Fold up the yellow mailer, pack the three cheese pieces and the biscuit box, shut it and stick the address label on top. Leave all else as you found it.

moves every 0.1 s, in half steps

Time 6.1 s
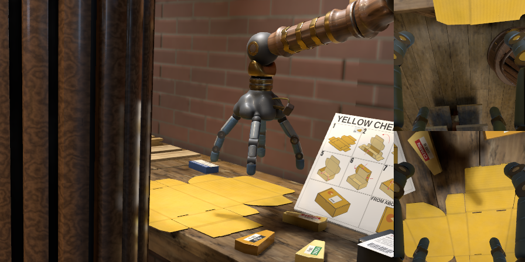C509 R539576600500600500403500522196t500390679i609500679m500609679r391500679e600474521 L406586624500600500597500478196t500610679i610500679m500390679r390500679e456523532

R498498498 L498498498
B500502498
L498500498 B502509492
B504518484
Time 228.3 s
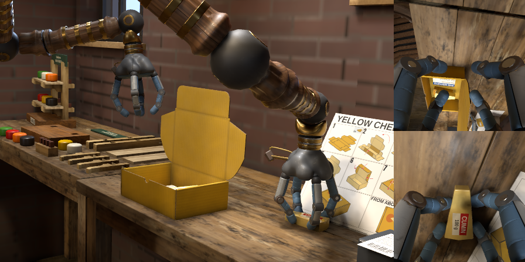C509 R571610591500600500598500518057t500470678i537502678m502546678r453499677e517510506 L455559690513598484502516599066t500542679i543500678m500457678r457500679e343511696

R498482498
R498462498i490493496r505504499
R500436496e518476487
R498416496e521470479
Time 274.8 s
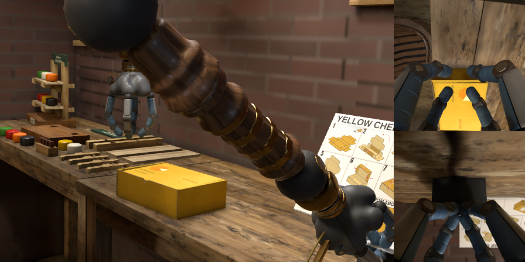C509 R587595502564559549490443581009t500486677i512499677m498514678r487502678e472493418 L451571664500600500504500600044t500532679i532500679m500469679r468500679e395435723

Rm502479487
hold
R494502500
R492490498
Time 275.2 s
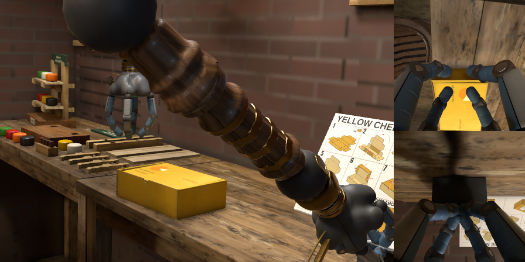C509 R588594502565558549489443581006t500488676i510500676m498513678r488502678e472493418 L451571664500600500504500600044t500532679i532500679m500469679r468500679e395435723

R490472496
R482444491498500504500r518499488
R478418489496500506500t500506496i488500492m500486491r514500491
R470412507496500506500t500504497i490500493m500488492r512500492
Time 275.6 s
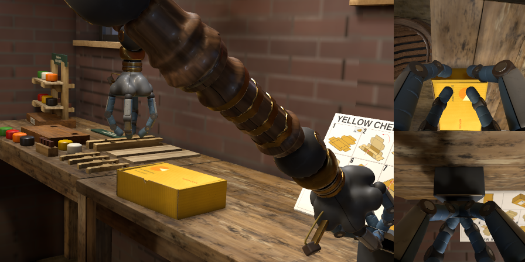C509 R585584500563561548491444582003t500488675i510500676m500511677r490500677e471483412 L451571664500600500504500600044t500532679i532500679m500469679r468500679e395435723

R461418531496498504500t500506496i488500492m500486491r514500491
R456438562t500508495i486501491m500484489r516500489
R453460584i485501490m500483489r517500489
R451474592500498500500
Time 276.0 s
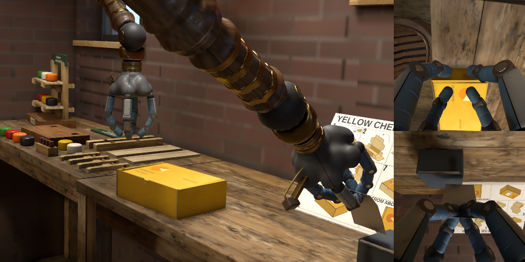C509 R576571512562563547492445583003t500488675i510499675m500510676r490500676e470478410 L451571664500600500504500600044t500532679i532500679m500469679r468500679e395435723

R451476592t500504498i491501495m500490494r511500494
R451476592
R451476594502498500500
R451476594
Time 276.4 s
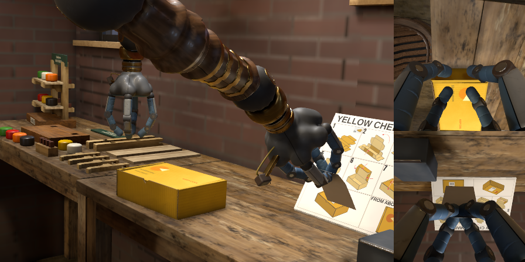C509 R565566532561563548491445583004t500487676i510499676m500510676r490500677e469488414 L451571664500600500504500600044t500532679i532500679m500469679r468500679e395435723

R451476592500496500500e521544535
R449476592e525546539
R449478592e524552545
R445480590502498498500e520556549
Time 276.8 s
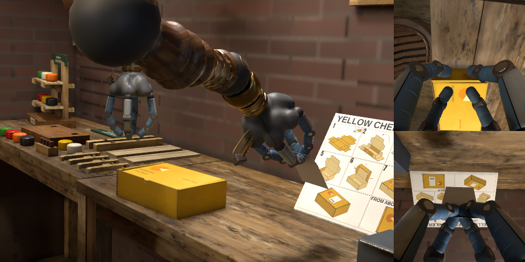C509 R555561552560563549490445583004t500487676i510499676m500510676r490500677e473499422 L451571664500600500504500600044t500532679i532500679m500469679r468500679e395435723

R443482588e516558553
R437488586
R433492583500498500500
R431494579
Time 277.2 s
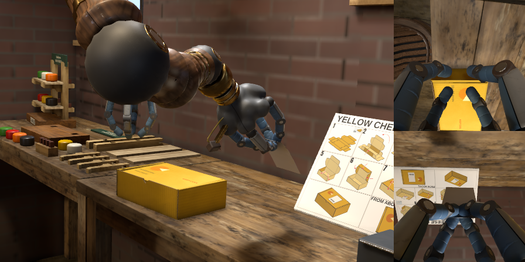C509 R542558571560563550488445583004t500487676i510499676m500510676r490500677e475512434 L451571664500600500504500600044t500532679i532500679m500469679r468500679e395435723

R427498575502498500500
R423502573
R420506569500498500500
R416510565
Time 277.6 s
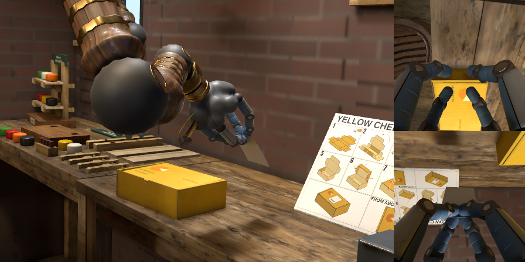C509 R525559587559562551487444582004t500487676i510499676m500510676r490500677e474524448 L451571664500600500504500600044t500532679i532500679m500469679r468500679e395435723

R414512561500498500500e478550563
R414512559t500505497i492502495e474548563
R414514559500498498500e476546565
R412514559e474544567
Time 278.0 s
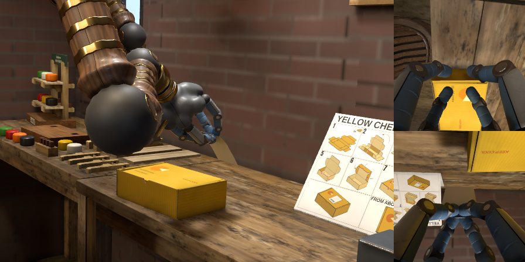C509 R507562601559562552486445582004t500487676i510499676m500510676r490500677e469534461 L451571665500600500504500600044t500532679i532500679m500469679r468500679e395435723

R414514559500498500500e470542567
R414514559e468540567
R416514557500498500500e466536567
R420514553e464532563
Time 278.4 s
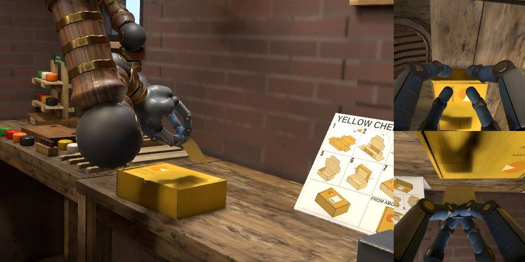C509 R488565614558562552485445582004t500488676i511499676m500510677r490500677e462543476 L451571665500600500504500600044t500532679i532500679m500469679r468500679e395435723

R428510547502498500500
R445508534e488514542
R465504521e505506532
R482502509500498502500e507502518
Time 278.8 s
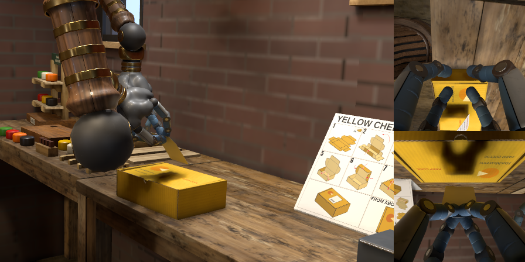C509 R476567623558561553484444582004t500488676i511499676m500510677r490500677e459546486 L450571665500600500504500600044t500532679i532500679m500469679r468500679e395435723

Re502500506
hold
hold
hold
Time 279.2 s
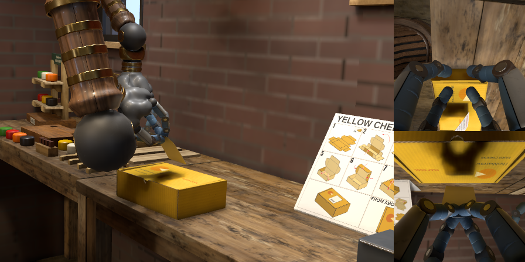C509 R475567623557562554484444582004t500488676i511499676m500510677r490500677e460546487 L451571665500600500504500600044t500532679i532500679m500469679r468500679e395435723

hold
hold
R502500496
Rt500506497i492503496
hold
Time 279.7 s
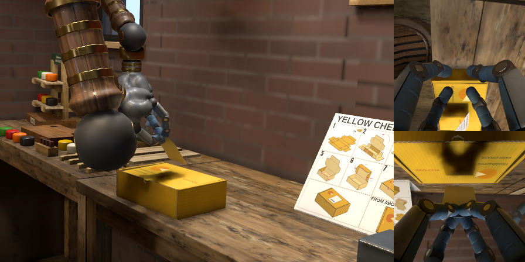C509 R476568623557562554484444581004t500488676i511499676m500511677r490500677e460546486 L451571665500600500504500600044t500532679i532500679m500469679r468500679e395435723

R498498496
hold
R500506498e508498504 L506502494
R506518504e522494507 L520506489
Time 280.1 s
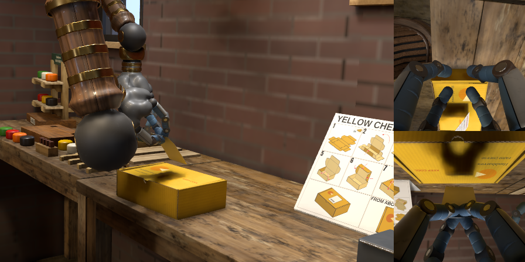C509 R475568623557562554484444581004t500488676i511500676m500511677r490500677e461546487 L451572664500600500504500600044t500532679i532500679m500469679r468500679e395435722

R512532508e536490511 L543514482
R514546509e548486512 L565524474
R508552502e554482512 L581530467
R494548490502500498500t500506496i491503494m500488492r512500492e544482502 L591532463
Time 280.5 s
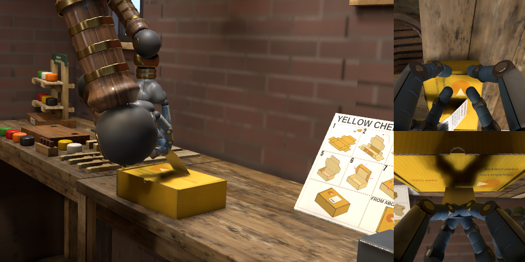C509 R478577625558562553484444582004t500488676i511500676m500511677r490500677e470543489 L464577660500600500504500600044t500532679i532500679m500469679r468500679e408442719

R483540483504500496500t500505497i492503495m500489493r511500493 L590532453
R481536481e518492495 L582530441e586546457
R483532485502498498500e524490501 L574526433e582542453
R488528488e524490505 L566524434e574542451
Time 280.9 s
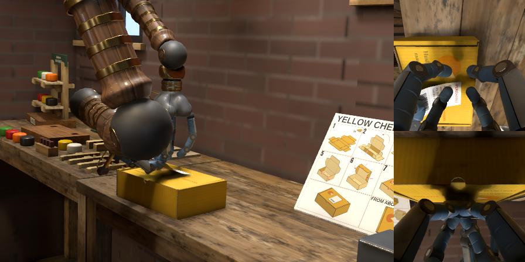C509 R475586622559559555482443580004t500488675i511500676m500511677r490500677e476541489 L483584648499600500504500600044t500532679i532500679m500469679r468500679e426451710

R492518490e516492505 L554520442e558536458
R496508494e508496504 L536514457
R498500498500500500500 L519508475
L506502490
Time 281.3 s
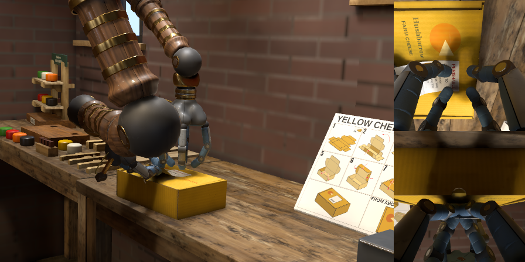C509 R474588621559559555482443580004t500488675i511500676m500511677r490500677e478540489 L492588639500600500504500600044t500532679i532500679m500469679r468500679e436457703

hold
hold
hold
hold
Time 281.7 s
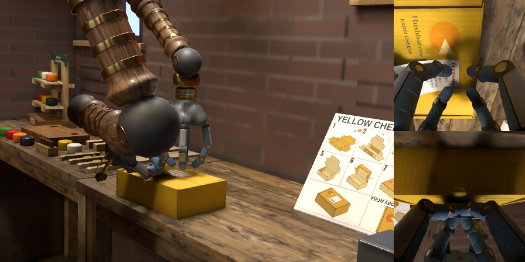C509 R474588621559559555482443580004t500488675i511500676m500511677r490500677e478540489 L492588639500600500504500600044t500532679i532500679m500469679r468500679e436457703

L500498498
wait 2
L498498498
hold
Rt500504498i494502497m500491495r508500495 L498500498
Rt500501499i498501499m500497498r503500498 L498508498
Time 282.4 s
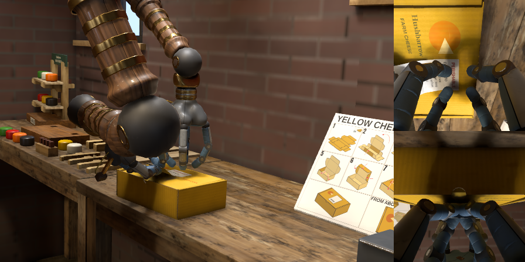C509 R474588621559559555482443580004t500488676i511500676m500511677r489500677e478540489 L492588638500600500504500600044t500532679i532500679m500469679r468500679e436457703

R498498500t500499500i501500500m500501500r499500500 L498516498
Rt500499500m500501500r499500500 L498520498
R498498500t500498500i502501500m500502500r498500500 L498520498
R498498500t500497500i503501500m500502500r498500500 L498512498
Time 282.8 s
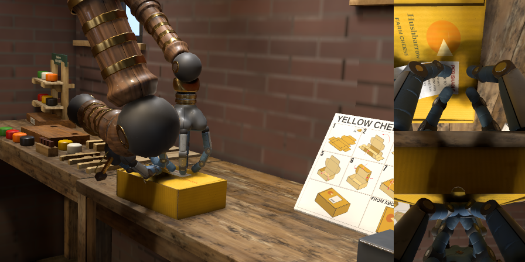C509 R474588621559559555482443580007t500487675i512499676m500513677r487500677e478540489 L492591638500600500504500600043t500531678i532500679m500469679r469500678e436460702

R498498502t500496500i505501500m500503500r497500500
R498496504t500495501
R498496504i506502501 Lm500499500
R498494504t500495502 Lt500501501
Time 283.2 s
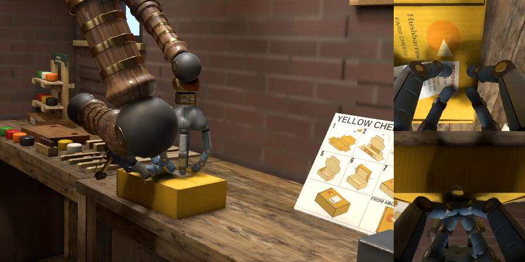C509 R474588622559559555482443580012t500484675i513498674m500516677r485500677e477540490 L492591638501600500504500600043t500531678i532500679m501469679r469500678e436460702

R498494504i506503502
R498494504 L498510498m499499500
R498494504i506504503
R496496502i506505503 Li500500501r499501501
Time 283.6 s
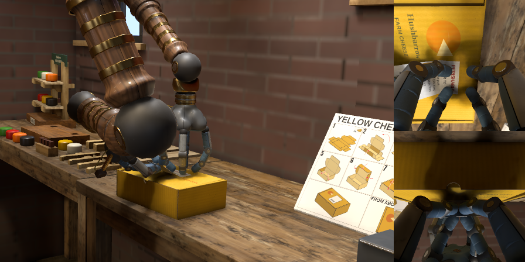C509 R473587623559559555482443580013t500483675i515498675m500516677r485500677e477541491 L492591638501600501504499600043t500531678i532500679m500469678r469500678e436460702

R494498500 Lm499499501
R492498494i504504502
R488496488i498499500 Lt500502501
R483496483i496498499
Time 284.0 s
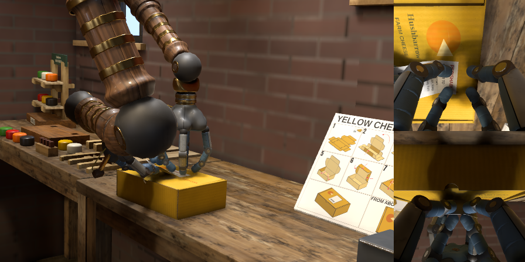C509 R472587623559559555482443580017t500480677i520502677m500516677r485500677e477541491 L492591638500600500504500600044t500531678i531500679m500468679r469500679e436460702

R479494477t500502500 Li501500500
R477496477t500503499i497498499e516492501
R477496479i497499498e526488511
R477496479t500504498i496498498e522490511 Lt500502501i502501501r498501501
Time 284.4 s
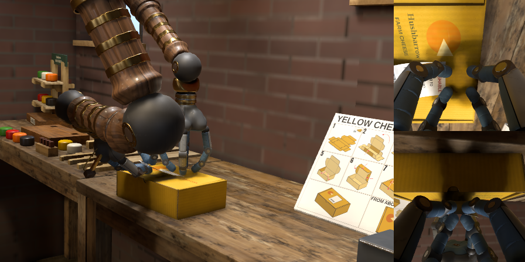C509 R467586618559559555482443580016t500480677i518501677m500516677r485500677e480539491 L492591638501600500503500600044t500531678i531500679m500468679r469500678e436460702

R477496479t500504498e522490511 Lt500502502
R477496479t500504498i496497498e522490513
R479496481e518492511
R483498483t500501500e508496506
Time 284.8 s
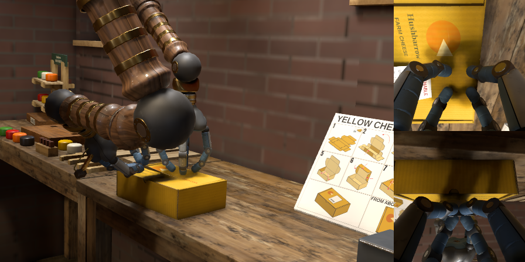C509 R462585614559559555482443580012t500484675i514499675m500516677r485500677e485537493 L492591638501600501503499600043t500531679i532500679m500468679r469500679e436460702

R487500486e502498502
R492498492i500501500 Lt500503502
hold
Lm501500500r497501502
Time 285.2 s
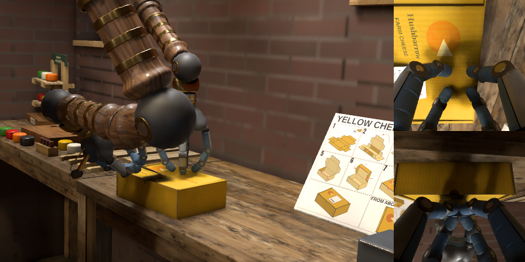C509 R461585612559559555482443580012t500484676i514499675m500516677r485500677e485536493 L492591638501600501504499600043t500531679i532500679m500468679r469500679e437460702

Lt500504502
Ri501501501
hold
R500500500
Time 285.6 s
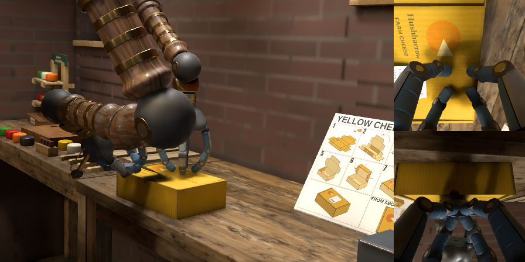C509 R461585612559559555482443580012t500484676i515500676m500516677r485500677e485536493 L492591638501600501503499600044t500531679i532500679m500468679r469500679e437460702

Ri501500500
R500500500 Lt500504501
hold
Lt500505501
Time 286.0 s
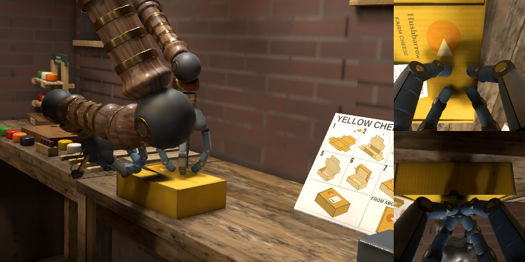C509 R461585612559559555482443580012t500484676i516500676m500516677r485500677e485537493 L492591638501600501503499600044t500532679i532500679m500468679r469501679e436460702

Li500500499
hold
Rt500499503i506500503m500498502r502500502 L496502502r496499502
L494488504t500503502
R500490500500498500500t500500503r503500501 L483468515r496499501
